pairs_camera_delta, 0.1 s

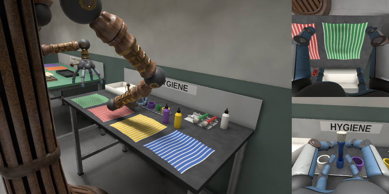R -20 -16 1359, 70 -24 68, 52 82 -25, 52, tips 0 -36 179, 36 1 178, 1 36 179, -36 -1 178. L -459 -120 1400, -2 94 33, -100 -3 0, 195, tips 0 110 179, 110 0 179, 0 -110 179, -110 0 179. Base. Camera 529, 2 -94 -33

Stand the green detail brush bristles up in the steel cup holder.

R: position x=-16 y=+0 z=-16 rotation rx=+0.1 ry=+0.1 rz=+0.0 grip=-1 thumb thumb_x=+0 thumb_y=+0 thumb_z=+0 index index_x=+0 index_y=+0 index_z=+0 middle middle_x=+0 middle_y=+0 middle_z=+0 ring ring_x=-1 ring_y=-1 ring_z=+0 | L: position x=+0 y=+0 z=+0 rotation rx=+0.0 ry=+0.0 rz=+0.0 | base forward=+0 left=+0 turn_left=+0.0
